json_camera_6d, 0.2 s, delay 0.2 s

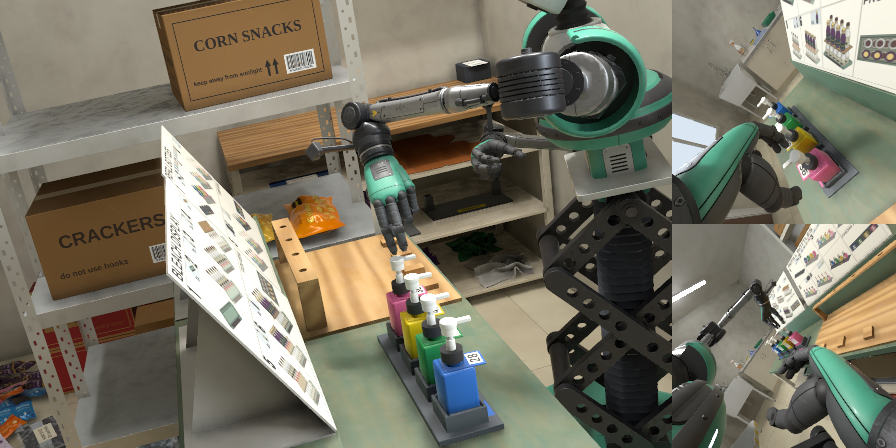R 372 -140 1716, 44 25 -86, -88 31 -37, 51, tips 15 14 124, 24 80 126, 6 80 125, -10 40 66, -21 39 60. L 101 24 1361, 30 90 32, -7 -32 95, 59, tips 15 -10 124, 24 -83 125, 6 -84 125, -10 -41 63, -22 -39 56. Base. Camera 707, -17 -92 -34
{"right": {"position": [0.372, -0.140, 1.716], "rotation": [-0.172, -0.918, -0.357, -0.879, 0.307, -0.365], "gripper": 0.051, "thumb": [0.015, 0.014, 0.124], "index": [0.024, 0.080, 0.126], "middle": [0.006, 0.080, 0.125], "ring": [-0.010, 0.040, 0.066], "little": [-0.021, 0.039, 0.060]}, "left": {"position": [0.101, 0.024, 1.361], "rotation": [-0.951, 0.308, 0.034, -0.070, -0.317, 0.946], "gripper": 0.059, "thumb": [0.015, -0.010, 0.124], "index": [0.024, -0.083, 0.125], "middle": [0.006, -0.084, 0.125], "ring": [-0.010, -0.041, 0.063], "little": [-0.022, -0.039, 0.056]}, "base": [0.000, 0.000, 0.000]}

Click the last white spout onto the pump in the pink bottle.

{"right": {"position": [0.372, -0.140, 1.716], "rotation": [-0.172, -0.918, -0.357, -0.879, 0.306, -0.365], "gripper": 0.051, "thumb": [0.015, 0.013, 0.124], "index": [0.024, 0.080, 0.126], "middle": [0.006, 0.079, 0.125], "ring": [-0.010, 0.040, 0.066], "little": [-0.021, 0.039, 0.060]}, "left": {"position": [0.107, -0.028, 1.388], "rotation": [-0.918, 0.038, 0.395, 0.353, -0.375, 0.857], "gripper": 0.060, "thumb": [0.015, -0.009, 0.124], "index": [0.024, -0.084, 0.125], "middle": [0.006, -0.085, 0.125], "ring": [-0.010, -0.041, 0.065], "little": [-0.021, -0.039, 0.059]}, "base": [0.000, 0.000, 0.000]}
